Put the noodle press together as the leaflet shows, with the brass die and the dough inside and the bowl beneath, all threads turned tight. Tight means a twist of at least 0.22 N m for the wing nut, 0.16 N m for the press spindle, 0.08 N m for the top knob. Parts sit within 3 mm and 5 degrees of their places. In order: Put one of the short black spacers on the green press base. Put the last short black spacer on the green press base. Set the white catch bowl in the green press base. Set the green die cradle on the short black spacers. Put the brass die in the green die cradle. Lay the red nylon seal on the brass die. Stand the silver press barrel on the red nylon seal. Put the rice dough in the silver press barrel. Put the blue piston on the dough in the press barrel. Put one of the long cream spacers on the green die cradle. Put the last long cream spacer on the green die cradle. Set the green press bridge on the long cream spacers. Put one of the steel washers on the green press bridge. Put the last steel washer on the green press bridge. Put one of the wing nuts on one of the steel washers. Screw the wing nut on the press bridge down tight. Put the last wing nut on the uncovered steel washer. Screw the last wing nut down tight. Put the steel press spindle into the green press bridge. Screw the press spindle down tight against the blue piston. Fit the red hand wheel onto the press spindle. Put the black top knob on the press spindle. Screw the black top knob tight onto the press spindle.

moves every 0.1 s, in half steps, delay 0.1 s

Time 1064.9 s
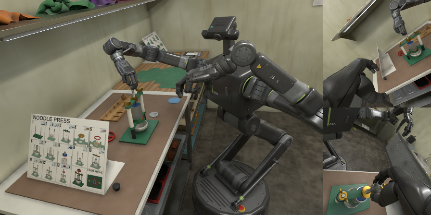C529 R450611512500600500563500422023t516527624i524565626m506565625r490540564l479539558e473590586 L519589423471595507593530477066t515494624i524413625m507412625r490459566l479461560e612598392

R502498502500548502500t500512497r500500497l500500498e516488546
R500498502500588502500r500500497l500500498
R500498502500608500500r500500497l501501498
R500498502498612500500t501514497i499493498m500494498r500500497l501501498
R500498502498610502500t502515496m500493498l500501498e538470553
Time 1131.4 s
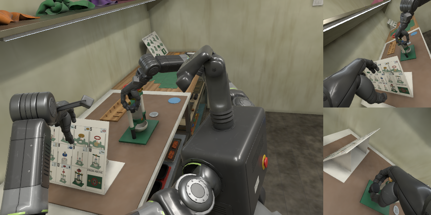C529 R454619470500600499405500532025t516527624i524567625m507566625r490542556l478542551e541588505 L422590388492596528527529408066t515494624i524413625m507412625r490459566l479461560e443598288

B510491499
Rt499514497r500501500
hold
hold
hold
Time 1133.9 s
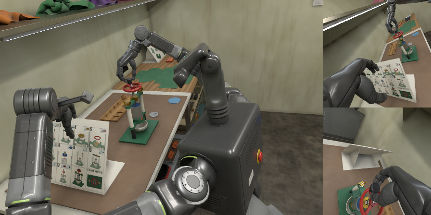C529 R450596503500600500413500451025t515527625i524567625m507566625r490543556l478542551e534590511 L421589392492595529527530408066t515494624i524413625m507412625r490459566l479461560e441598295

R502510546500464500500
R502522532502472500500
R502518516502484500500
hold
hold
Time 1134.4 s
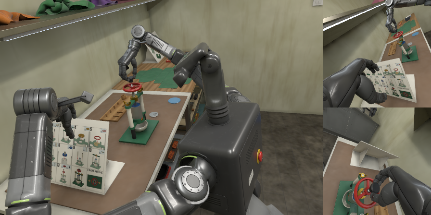C529 R450599512500600500427500431025t515527625i524567625m507566625r490543556l478542551e527590508 L421590392492596529527530408066t515494624i524413625m507412625r490459566l479461560e441598295

hold
hold
R502500500
R502506500
R502510502
R502510502
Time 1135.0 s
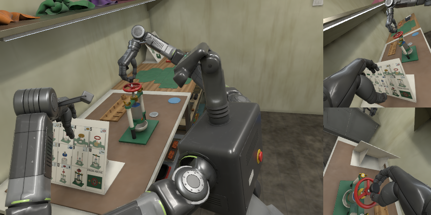C529 R450600512500600500427500431025t515527625i524567625m507566625r490543556l478542551e527590508 L421590392492595529527530408066t515494624i524413625m507412625r490459566l479461560e441598295

R502510500
R502510500
R502510500
R502508500
R504508499
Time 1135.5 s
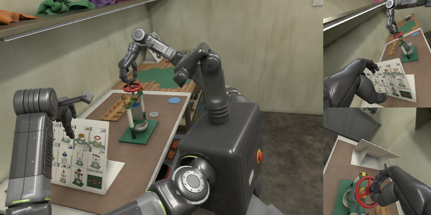C529 R450603512500600500427500431025t515527625i524567625m507566625r490543556l478542551e528592509 L421590392492595529527530408066t515494624i524413625m507412625r490459566l479461560e441598295

R504506499
hold
R502498500
hold
hold
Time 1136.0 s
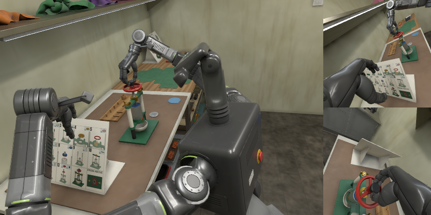C529 R450604512500600500427500431025t515527625i524567625m507566625r490543556l478542551e528593509 L421590392492595529527530408066t515494624i524413625m507412625r490459566l479461560e441598295

hold
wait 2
R504498501500542500500
R504498501502584500500
R506498501500604500500
R504498501500606502500e556484514
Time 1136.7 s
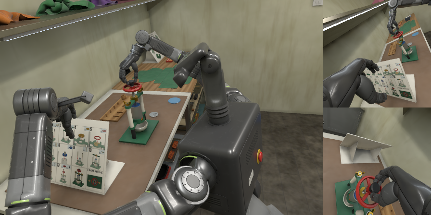C529 R450604512501600501407501463025t515527625i524567625m507566625r490543556l478542551e535594513 L421590392492595529527530408066t515494624i524413625m507412625r490459566l479461560e441598295

R504498501500606502500
R504498499500606502500
R504498499500606500500
R502498500500608500500e473460478
R502498500500606500500
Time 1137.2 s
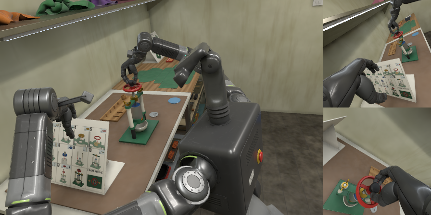C529 R450604512501600500415501553025t516527625i524567625m507566625r490543556l478542551e542589514 L421590392492595529527530408066t515494624i524413625m507412625r490459566l479461560e441598295

R504498499500606500500
R502500500500606500500e437454452
R502500500502600500500e441438439
R504498499502564500500t501515496
R504498501
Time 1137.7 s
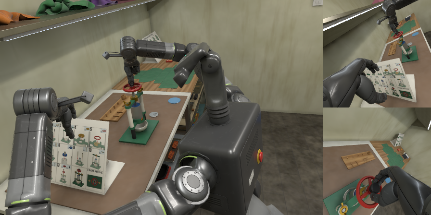C529 R450604512500600500490500599025t515527625i524567625m507566625r490543556l478542551e530577503 L421590392492595529527530408066t515494624i524413625m507412625r490459566l479461560e441598295

hold
R504498501500500500500
hold
hold
R502498502t500508498i499497499m500497499e505490495
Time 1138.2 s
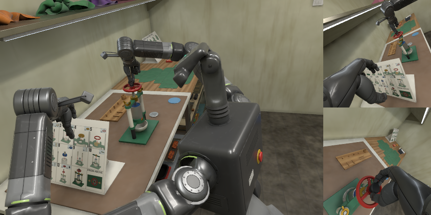C529 R450604512501600500494500600025t516526625i524567625m507566625r490543556l478542551e528575501 L421590392492595529527530408066t515494624i524413625m507412625r490459566l479461560e441598295

R502496502500492502500t500499500i500499500m500499500e509482495
R500496502500456500500i500501500m500501500e538494515
R500498502498416500500t500499500i500502500m500502500
R502498502498392500500t500499500i500503500m500503500
R504500501498388502500t500498500i500503500m500503500
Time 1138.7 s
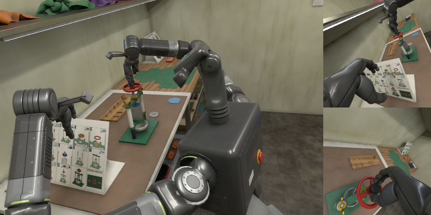C529 R450604512501600500456501590029t516524625i524568625m507568625r490543556l478542551e534575504 L421590392492595529527530408066t515494624i524413625m507412625r490459566l479461560e441598295

R502498502500388502500t500496500i500503500m500503500
R502498500500388502500i500501500m500503500r500499502l500499501
R502498498498390500500t499498500r500497503l500498504e515542520
R502498498498388500500t499500500i500500501r500498506l501497504
R500496500498388502500r500499504l501499505
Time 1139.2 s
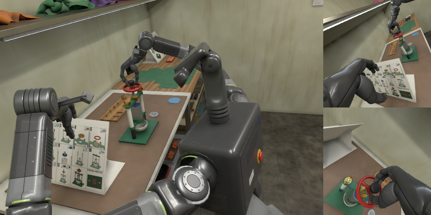C529 R450604512501600500401501512036t515520625i524571625m507572625r490541559l478540553e545586513 L421590392492595529527530408066t515494624i524413625m507412625r490459566l479461560e441598295

R500498500498388502500t500505499i500499500m500497500r500500507l501499506
R500498498498390500500t500507500i500494500m500495500r500500505e422508472
R501498496500402500500t500506500m500495500
R502498498500470502500t500505500i500495500m500495500
R504500499500548500500t500500499i500499500m500495500
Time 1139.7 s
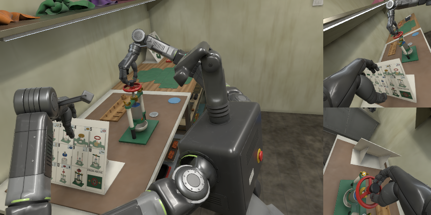C529 R449604512500600500429500430028t515525625i524567626m507567625r490540566l479539560e530590509 L421589392492595529527530408066t515494624i524413625m507412625r490459566l479461560e441598295

R506498503502596500500t500501499m500495500e583492529
R506498501500610500500t501507499i499496499m499498499
R504500501500614502500t501513497i499492498m499495497r500500497l500500498
R502498500500612502500t502518496i499489497m499491496l501500497
R504498499502612502500r500500497
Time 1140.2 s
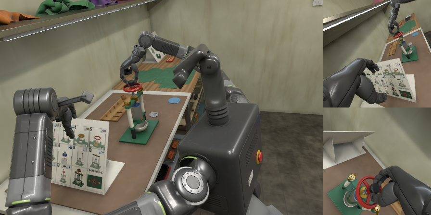C529 R450604512501600500400501508025t515526624i524566626m506566625r490540565l479539559e544588514 L421589392492596529527530408066t515494624i524413625m507412625r490459566l479461560e441599296

R502498500502612500500r500500497l501500497e485452476
R502498500500610500500r500500497
R502498500500612500500t501514497i498492498m500493498
R502498502500612500500t501506499i499497499m500497499r500500501l500500501e431460451
R502498502502606500500t500500499i500501500m500501500
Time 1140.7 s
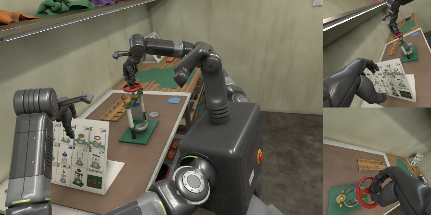C529 R450604512500600499453501588025t515526625i524566625m506565625r490540561l480539555e539578507 L421590392492595529527530408066t515494624i524413625m507412625r490459566l479461560e441598295

R502498500502540500500t500499500
R502498500500454500500t500499500i500502500m500502500
R505498503498402500500t501499500i500503500m500502500e569526545
R506498503498388500500t500496500i500505500m500505500
R504498499500388500500r500500502l500500502
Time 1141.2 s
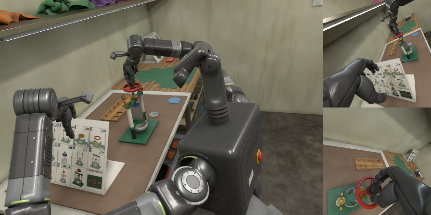C529 R450604512501600500443501582031t515523625i524569625m506568626r491540562l479539556e538576506 L421589392492595529527530408066t515494624i524413625m507412625r490459566l479461560e441598295

R500500498500386502500t500498500e537548533
R498498498498388502500r500500502
R500496500498388502500t500501500i499500500r500500502l500500501
R502496500498388502500l500500501
R502498500498388500500t500503500i500498500m500498500e448520491
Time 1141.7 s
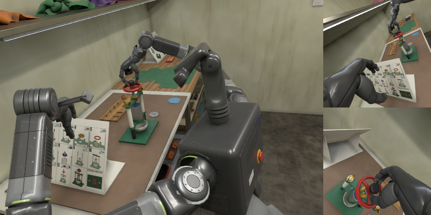C529 R450604512501600501400501496036t515521625i524572626m506572626r491540565l479539559e544587514 L421590392492595529527530408066t515494624i524413625m507412625r490459566l479461560e441598295

R502498498498390500500t500506500i500495500m500494500
R502498498498392502500t500506500i500495500
R501498496498422502500t500505500i500494500m500494500
Rt500501499i500498499m500499499
R504498499502492500500t501508498i499497499m500498499r499500499
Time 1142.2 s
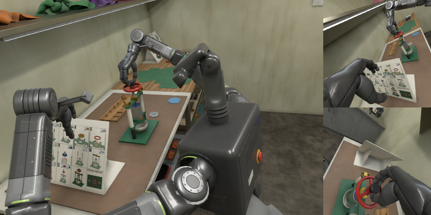C529 R449604512500600499436500424027t515525625i524567626m506566626r491540566l479539559e527590508 L421590392492596529527530408066t515494624i524413625m507412625r490459566l479461560e441598295

Rt501515496i499495499m500496498r500500497l500500498
Rt502518495i499493498m500493497r500500497l501500497
R502498500500514500500t501516496i499492498r500500497
R502498500500552500500m500492497r500500497l501501497e554500527
R502498500502588500500m500493498r500500497
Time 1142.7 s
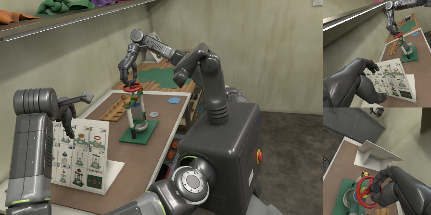C529 R450604512500600500431500428025t515527624i524567625m506566625r490540562l479539556e527590508 L421590392492595529527530408066t515494624i524413625m507412625r490459566l479461560e441598295

R504498499500606500500r500500497l500500498
R502498500500610502500r500500497l500500498
R502498500500610502500
R502498500500610500500e525464492
R502498502500612500500t502516496r500501498l500501498
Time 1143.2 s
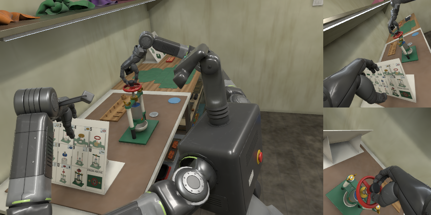C529 R450604512501600500401501514025t515527624i524567625m506566625r491540558l479540553e545588514 L421589392492595529527530408066t515494624i524413625m507412625r490459566l479461560e441599296

R502498502500610500500e480450472
R502498502500612502500
R502498502500612500500t501511497i499495499m500495498
R502498502500612500500t500503500i500499500m500499500e426462450
R502498502502592500500t500499500i500501500m500501500r500500501l500500501
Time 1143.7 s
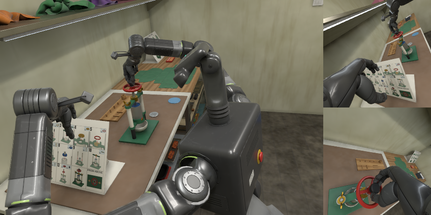C529 R450604512500600499457501590025t515526624i524567625m506566625r491541557l479541551e539576507 L421590392492595529527530408066t515494624i524413625m507412625r490459566l479461560e441598295

R502498500502514500500i500502500m500502500
R502500502500438498500t501500500i500503500m500503500
R506498503498398500500t501499500i500503500m500503500e571530547
R506498501498388500500t499497499i500503500m500504500
R502498500498386500500
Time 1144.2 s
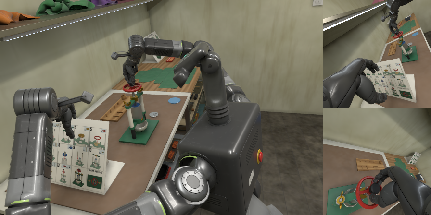C529 R450604512501600500438500579032t516523625i524570625m506569625r491541558l478541552e539576507 L421589392492595529527530408066t515494624i524413625m507412625r490459566l479461560e441598295

R500500498498388500500r500500502l500500501
R500498498498388502500i500501500m500501500r500498503l500499504e509540521
R500496498498388502500t500500501r500499506l500499503
R502496500498388502500
R502498498498388500500t500502500i500497500m500497500r499501505l501499504
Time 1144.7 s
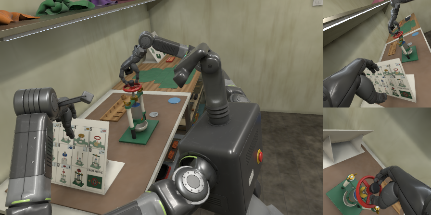C529 R450604512501600501400501491036t515521624i524572625m506572625r491539562l478540555e545587513 L421590392492596529527530408066t515494624i524413625m507412625r490459566l479461560e441598295

R502498498498390500500t500506500i500495500m500495500
R499498496498404502500m500495500e414498465
R500498498498478502500t500505500i499500500m500495500
R504496499500556500500t500499500i500501500m500495500
R508498501502598500500t500501500m500495500e583494529
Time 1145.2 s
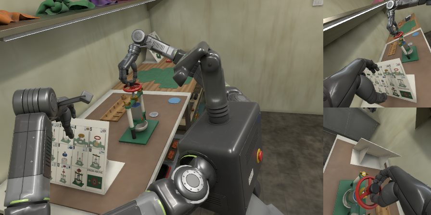C529 R449605512500600500422500437028t514524625i523569625m506566625r490540566l479539559e530590510 L421590392492595529527530408066t515494624i524413625m507412625r490459566l479461560e441597295

R506498499500610500500t501504499i500498500m500499499e573476516
R502500500500614500500t501510498i500495499m500495498r500500498l500501499
R502498502500614502500t502516496i499493498m500492496r500500497l500500497
R502496502502612502500t502517496i499493498m500491497l501500497
R502498500502610502500r500500497l501501497e480452474
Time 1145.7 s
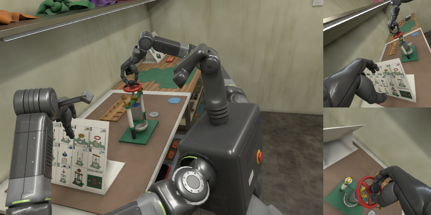C529 R450605512501600500404501529025t515526624i524567625m507566625r490540564l479539557e546585513 L421589392492596529527530408066t515494624i524413625m507412625r490459566l479461560e441598295

R502498500502612500500t501516496r500500497l501501498
R502496500500612500500t501513497i499495499m499493498l500500498
R502498502500612500500t500505499i500498500m500497499r500500501l500499500e430458449
R502496502502602500500t500499500i500501500m500501500l500499501
R502496502502532500500t500499500i500502500l500500502
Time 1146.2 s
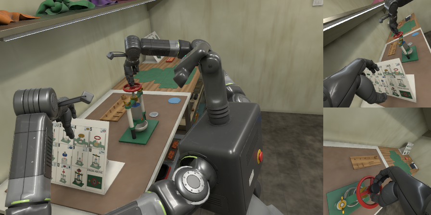C529 R450605512500600499472501596026t515525625i524567625m506566626r490540562l479539555e535574504 L421590392492595529527530408066t515494624i524413625m507412625r490459566l479461560e441598295

R502498502500448500500t501499500i500503500m500502500r500500501
R505500503498400500500t501499500i500503500m500502500e569530547
R506500501498388500500t500497500i500503500m500504500
R502498500500388500500i500501500
R500498498500386502500m500503500r500500501e537546533
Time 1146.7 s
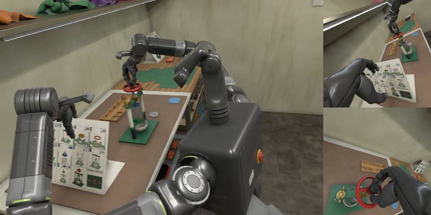C529 R450605512501600500427501568034t516522625i524571625m507570626r490540563l479539556e542577508 L421589392492595529527530408066t515494624i524413625m507412625r490459566l479461560e441598295

R500498498498386502500i500501500r500500502l500500502
R502496498498388502500i500501500
R502498500498388500500r500500502
R500498500498388500500t500504499i500498500m500497499l501500502
R500498498498390500500t500507499i500496500m500494499e424512476
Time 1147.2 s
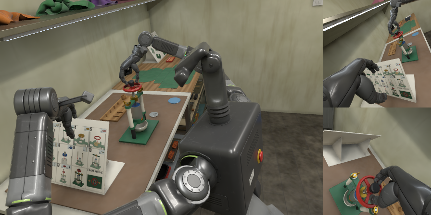C529 R450604512501600501403501475036t515521625i524572625m507572626r490540566l478539558e543588514 L421590392492595529527530408066t515494624i524413625m507412625r490459566l479461560e441598295

R502498498498394502500t500506500i500496500
R501496496498428502500i500496500m500495500
R503498495500466502500t499500500i500499500m499500500
Rt500508498i500498499m500499499r500500498l500500499
Rt501515496i499495499m500497498r500500497l500500497
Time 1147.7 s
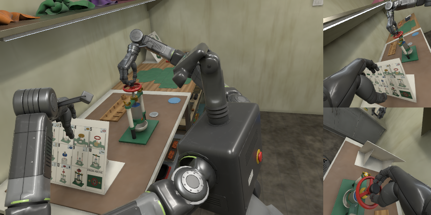C529 R450604512500600500437500423028t515524625i524568625m506567625r490540566l479539560e526590507 L421590392492596529527530408066t515494624i524413625m507412625r490459566l479461560e441598295

Rt502516496i499494499m500494498
R500498500500516498500i499493499m500492498r500500497l501500497
R500498500500556498500t501510498i499495499m500494499r500500497
R502498502502590500500l501501498e586496535
R504498501502606502500m500496499r500500497l500500498
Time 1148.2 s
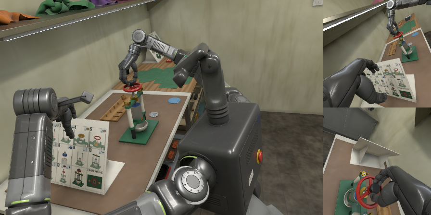C529 R450605512501600500419501441026t516526624i523567625m506566625r490540561l479539556e531590510 L421590392492595529527530408066t515494624i524413625m507412625r490459566l479461560e441598295

R504498501500610502500t500512497l500500498
R502498502500612502500t501514497i499494499m500494498r500501497l500500498
R502498500500612502500t501515496i499493498m500493498l500501498e523462491
R502498500500612500500
R502498502500612500500r500501499l500501499e474448469
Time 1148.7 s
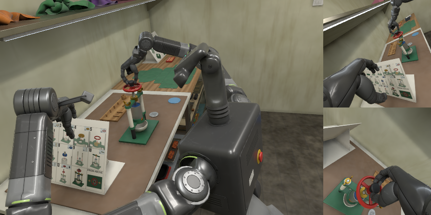C529 R450605512501600500406500535025t516526624i523567625m506566625r490540558l479540552e546584513 L421589392492595529527530408066t515494624i524413625m507412625r490459566l479461560e441598295

R502498502500612500500l500501499
R502498502500612500500t500510497i500496499m500496498e441452454
R502498502500612500500t500503500i500499500m500499500l500499500
R504498501502586500500t500499500i500501500m500501500r500499501l500499501
R502498500500508500500i500502500m500502500
